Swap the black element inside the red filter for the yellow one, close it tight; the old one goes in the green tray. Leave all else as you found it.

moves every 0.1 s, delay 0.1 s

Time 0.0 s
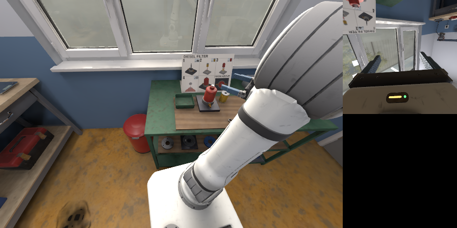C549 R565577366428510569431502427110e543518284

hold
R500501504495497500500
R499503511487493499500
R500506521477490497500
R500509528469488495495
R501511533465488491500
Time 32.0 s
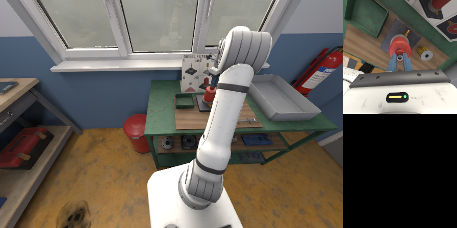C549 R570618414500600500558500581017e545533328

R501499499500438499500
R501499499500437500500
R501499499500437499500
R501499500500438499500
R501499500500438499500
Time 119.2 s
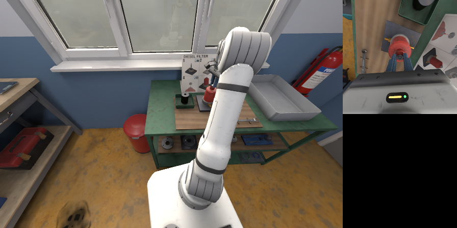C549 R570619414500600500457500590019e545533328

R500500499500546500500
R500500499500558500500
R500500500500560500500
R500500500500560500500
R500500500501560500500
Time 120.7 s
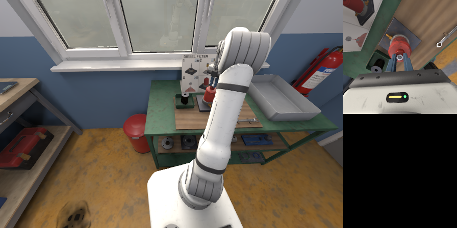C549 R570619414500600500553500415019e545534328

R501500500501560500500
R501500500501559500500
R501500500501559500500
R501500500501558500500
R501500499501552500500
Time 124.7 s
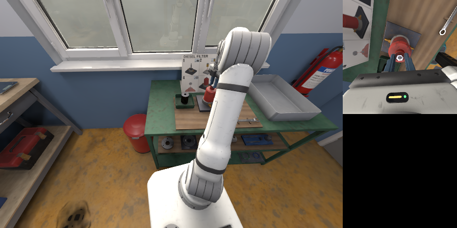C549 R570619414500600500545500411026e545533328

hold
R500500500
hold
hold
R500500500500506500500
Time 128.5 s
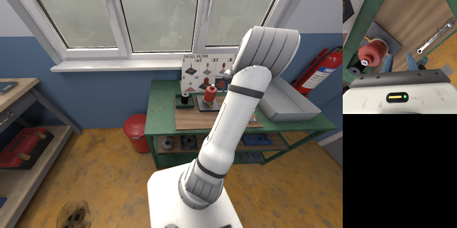C549 R592622397500600500585500448037e553530319

R525516480500456499500
R525516480500456499500
R525517480499456499500
R525518480499456500500
R524518481500456500500
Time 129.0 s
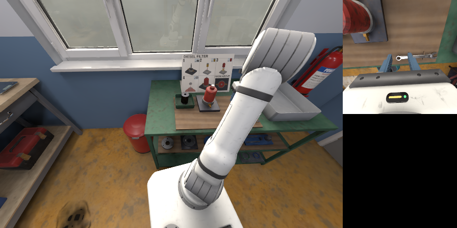C549 R605631387500600500598500522043e559531317

R524518481500456500500
R524519481500456499500
R524520482500457499500
R522520482500458499500
R520520483499459499500
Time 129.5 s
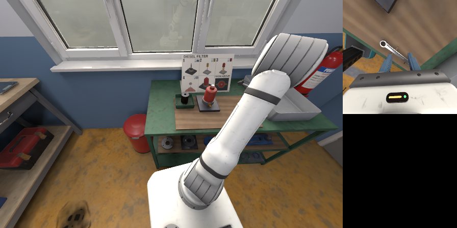C549 R617640377500600500555500583043e566533316

R516520487499464500500
R512518491500470500500
R508514494500477500500
R505510496500483499500
R503505499500491499500
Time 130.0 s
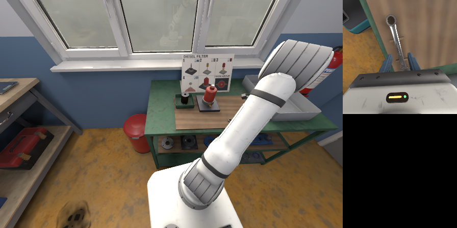C549 R623649372500600500504500600043e571536318

hold
hold
hold
R501508500500498500500
R503516500500497500497
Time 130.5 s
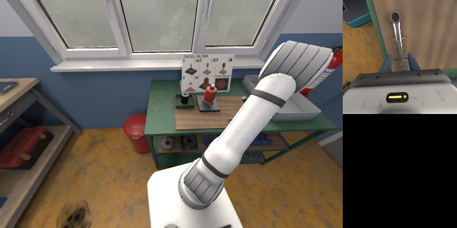C549 R624651372501600500499500600043e571537318

R503520500500497501500
R502518501
R501515500500499500494
R501513500
R500507500
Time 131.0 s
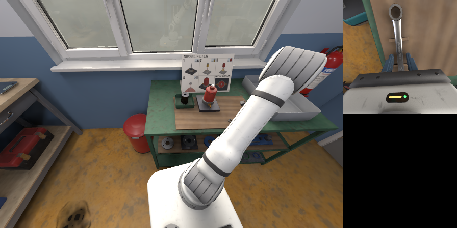C549 R625660372500600500495500600034e575541321

hold
hold
R500500500500500500466
hold
hold
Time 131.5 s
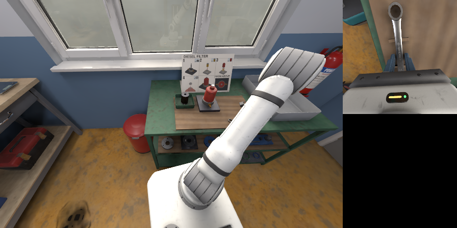C549 R625660372500600500495500600018e575541321

hold
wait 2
R497488501
R491475503500499500500
R479465508500497500500
R467464512500495500500
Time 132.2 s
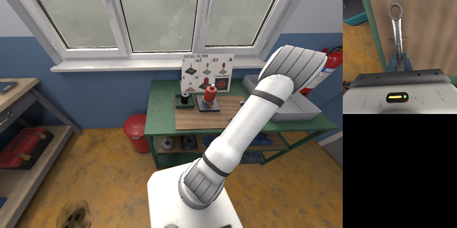C549 R623654373500600500495500600017e571537319

R459465515500494500500
R455467516500493500500
R454469516500493500500
R454471517500492501500
R454472517500492501500
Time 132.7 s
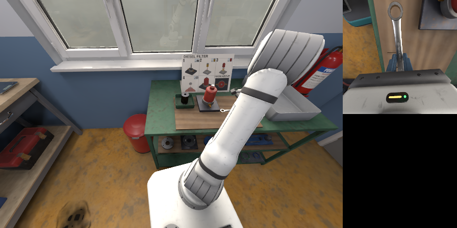C549 R601637380501600500483500599017e555529314

R454473517500492501500
R453473518500491500500
R452474518500491500500
R452475518500491501500
R452476518500491501500
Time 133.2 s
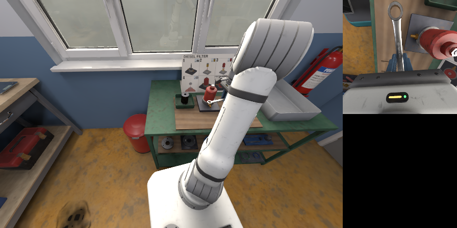C549 R578624389501600500468501595017e544525311

R452478517500491501500
R453480517500491500500
R458485515501492500500
R465490513501493501500
R474497510500495501500
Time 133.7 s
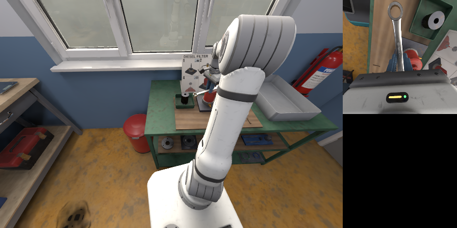C549 R555615397501600500454500589017e537524311

R482503507500497501500
R490504504500498500500
hold
R500499500500500500500
hold
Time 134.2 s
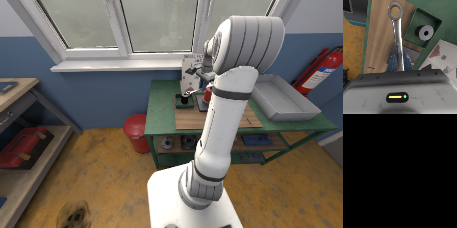C549 R548615400500600500450500587017e535525313

hold
R500501499
R499503499
R498505499
R498505499
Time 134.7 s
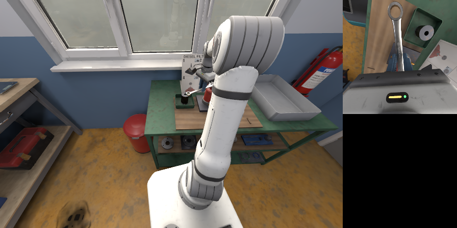C549 R548616399500600500451500587017e535525313

R498505499
R499505499
R499505499
R500505500
R501504501
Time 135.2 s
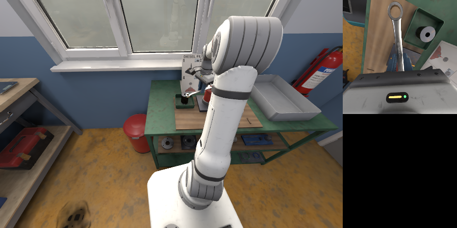C549 R547619399500600500451500587017e535525314

R502502503
R503500503
R504499501
hold
R501499501
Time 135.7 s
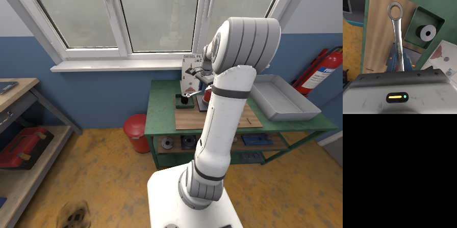C549 R548620400500600500450500587017e536525315

R501499502
R502499502
R502500501
R504500502
R504499504
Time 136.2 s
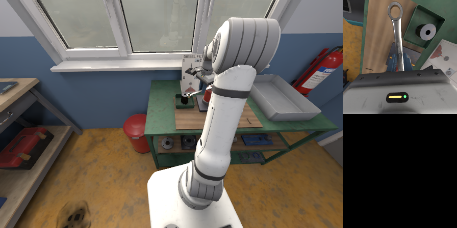C549 R549620401500600500451500587017e536526316

R505499504
R506499505
R505500504
R503499503
hold
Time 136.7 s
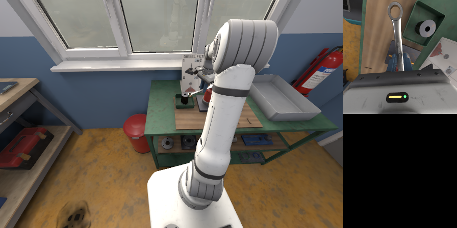C549 R551620403500600500451500587017e537527317

hold
hold
R499500503500505500500
R497500506500510500500
R496500509500514500500
R496499511500516500500
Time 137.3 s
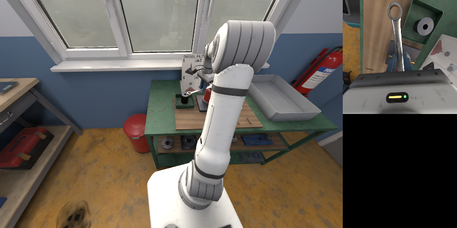C549 R550620405500600500460500592017e537527319

R496500512500518500500
R496500513501518500500
R497501513501518500500
R497501513501518500500
R498501514500518500500
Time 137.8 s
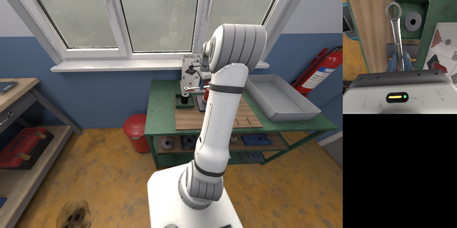C549 R549620410500600500487500599018e536530324

R499501514500518500500
R499501514501518500500
R500501513501517500500
R500501511501514500500
R501501510501512500500
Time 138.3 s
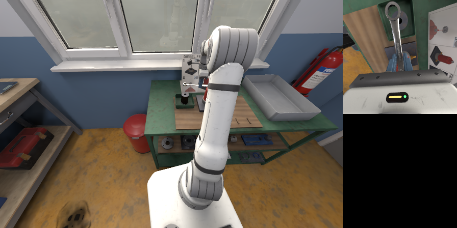C549 R548620415500600499512501599018e537532328

R501501509501511500500
R501501509501511500500
R501501509501510500500
R502501509501510500500
R502501509501509500500
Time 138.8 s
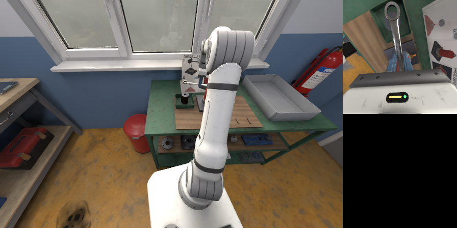C549 R549620418500600499525500597018e537534331

R502501507501509500500
R502501504
hold
hold
R501501501500499500500
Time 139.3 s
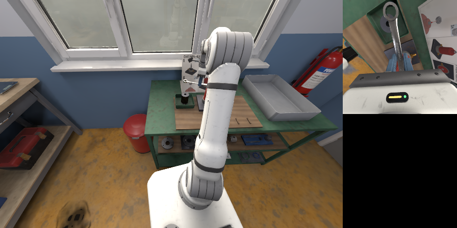C549 R549620420500600500530500595019e537534331

R500501499500495500500
R499501498501492500500
R498500496501492500500
R493500496500495500500
R487500498
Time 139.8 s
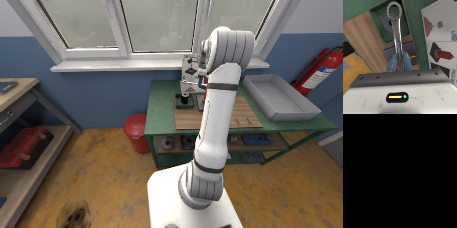C549 R548620418500600500519500598017e536533330

R484500499
R486497498500499500500
R497490493500497500500
R510483488500496500500
R528485480500496500500
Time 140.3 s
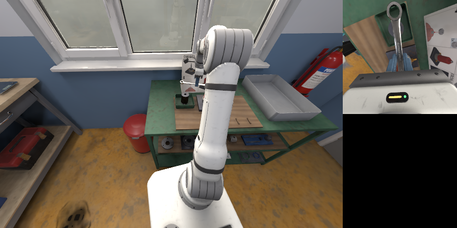C549 R545617415500600500516500599017e535531326

R540492474500497500500
R548501472500498500500
R550505472500498500500
R550510472499498500500
R550511472499498500500
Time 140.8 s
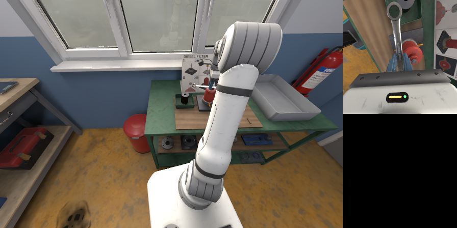C549 R567617402499600500512500599017e542527318

R549514473500498499500
R549515474500498499500
R548517474
R548519474500499500500
R547521474500498500500
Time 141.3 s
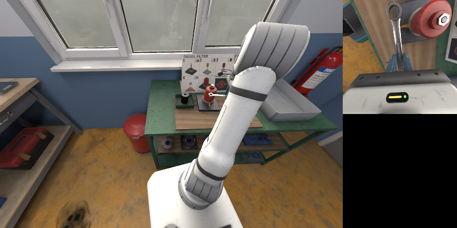C549 R592626389499600500509500600017e551528315

R547522475500497499500
R546524476
R544527477499497499500
R542530478500497500500
R538532480500496500500
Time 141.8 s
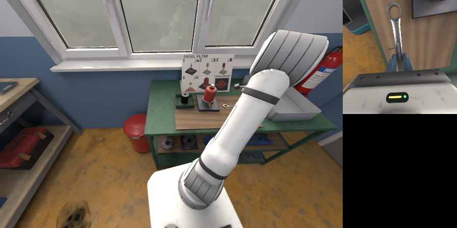C549 R615639377500600500504500600017e564532316

R530532484500496499500
R521530489500495499500
R512525494500496499500
R507519497500496500500
R503510498
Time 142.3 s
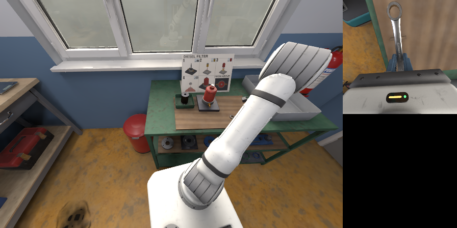C549 R625653372500600500496500600017e573538319

R501504499
hold
hold
hold
R500506500
R500513500
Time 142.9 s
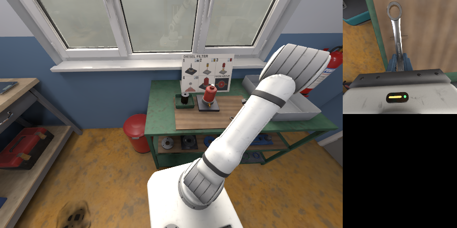C549 R625655372500600500496500600017e574539319

R499516499
R499513499500500500528
hold
R500502500
hold
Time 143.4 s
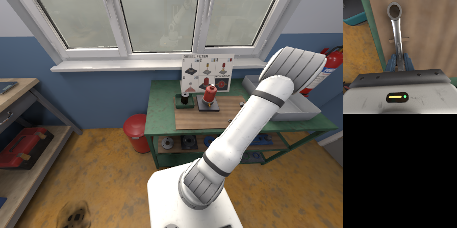C549 R625660371500600500496500600032e575541321

hold
hold
hold
hold
R500488500500501499500
R500474500501503499521
